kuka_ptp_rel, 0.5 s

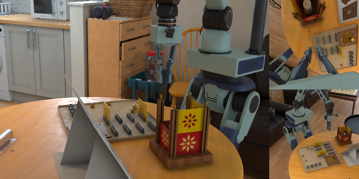R joints -17 20 -5 115 3 44 -57, 446 96 216, 0 0 -100, 93 -38 0, 22. Torso joints 381. Base. Camera 1332 952 535, -63 -72 -29, -76 65 2

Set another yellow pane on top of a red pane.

PTP_REL {A1 10.87, A2 2.60, A3 -3.13, A4 7.66, A5 3.26, A6 -10.02, A7 -16.66}
